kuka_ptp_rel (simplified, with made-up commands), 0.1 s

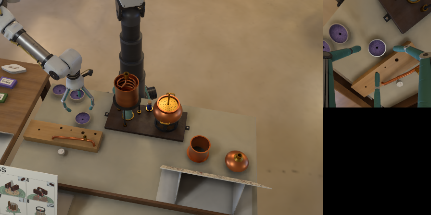R joints 68 76 -105 113 -112 60 -128, 322 -341 136, 0 0 -100, 99 -14 0, 95, tips 0 -54 200, 47 27 200, -46 27 199. Torso joints 486. Base. Camera 1334 -332 1365, -57 23 -79, 31 95 6

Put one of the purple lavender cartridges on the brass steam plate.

PTP_REL {A1 -0.97, A2 -1.03, A3 -0.03, A4 -1.49, A5 -0.04, A6 -0.58, A7 1.93}
GRIP(95.6)
